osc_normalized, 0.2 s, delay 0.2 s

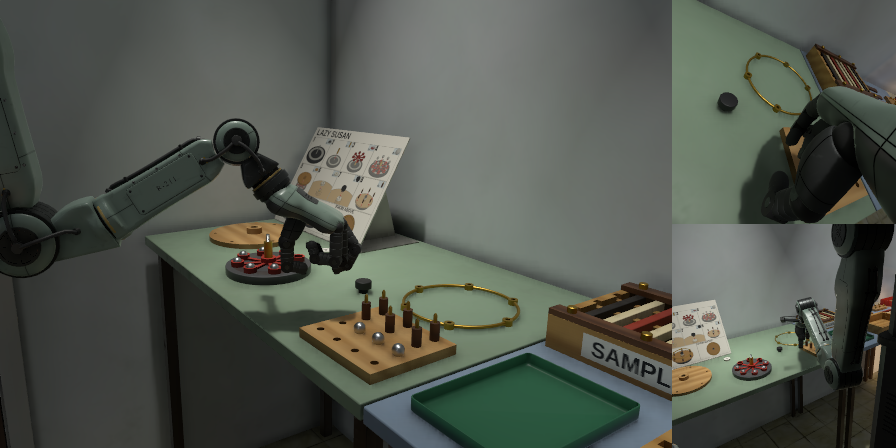R 529 -203 69, 3 -2 -100, 76 -65 3, 24, tips 22 26 129, 23 86 131, 8 53 89, -13 48 80. Base. Camera -20 -947 380, 60 77 -23, 79 -62 1

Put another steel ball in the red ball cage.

[-0.045, -0.260, 0.005, 0.006, 0.004, -0.188, 0.59, 0.000, 0.000, 0.000, 0.000, 0.000, 0.000, 0.000, 0.000, 0.000, 0.000, 0.000, 0.000, 0.000, 0.000, 0.000]
